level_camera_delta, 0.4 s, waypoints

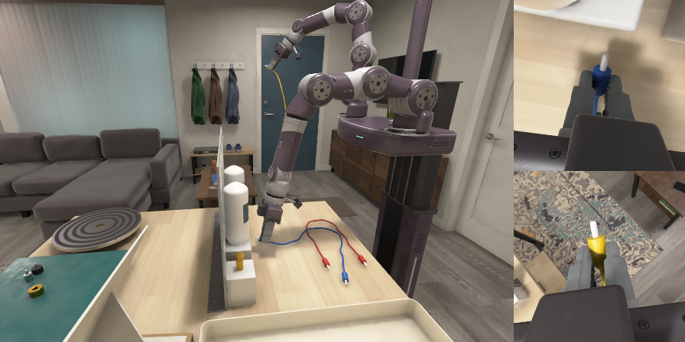R 77 -91 1420, -60 75 29, 43 0 90, 15. L 25 484 717, -21 97 -13, -11 11 99, 15. Base. Camera 540, 0 33 95, 100 1 0

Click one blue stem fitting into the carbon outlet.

R500500500500500500485 L494500494500500500485 B500500500
